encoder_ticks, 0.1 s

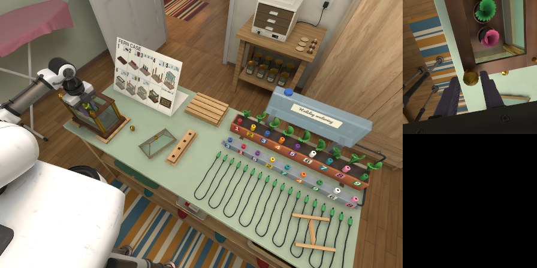R joints -95 103 74 111 -108 -99 84, 586 264 206, 0 0 -100, 97 -23 0, 33. Torso joints 608. Base. Camera 155 -369 916, 54 15 -83, 29 -96 1
964,3225,2894,3315,816,918,2999,33,608,0,0,2048

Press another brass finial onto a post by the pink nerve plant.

963,3237,2874,3303,798,902,3004,33,608,0,0,2048
